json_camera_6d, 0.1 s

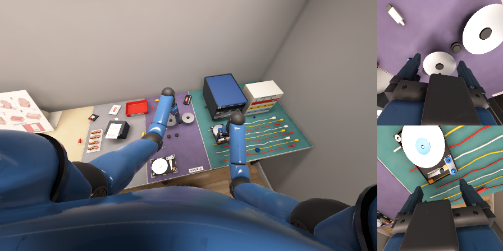R 243 87 826, -1 52 85, 100 5 -3, 94. L -119 -69 930, 0 53 85, 76 55 -35, 94. Base. Camera 821, 0 -53 -85
{"right": {"position": [0.243, 0.087, 0.826], "rotation": [0.057, -0.851, 0.523, 0.998, 0.051, -0.025], "gripper": 0.094}, "left": {"position": [-0.119, -0.069, 0.930], "rotation": [0.652, -0.643, 0.402, 0.759, 0.549, -0.350], "gripper": 0.094}, "base": [0.000, 0.000, 0.000]}

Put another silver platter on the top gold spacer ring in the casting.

{"right": {"position": [0.243, 0.087, 0.825], "rotation": [0.057, -0.851, 0.522, 0.998, 0.051, -0.025], "gripper": 0.094}, "left": {"position": [-0.118, -0.068, 0.932], "rotation": [0.652, -0.645, 0.399, 0.758, 0.553, -0.346], "gripper": 0.094}, "base": [0.000, 0.000, 0.000]}
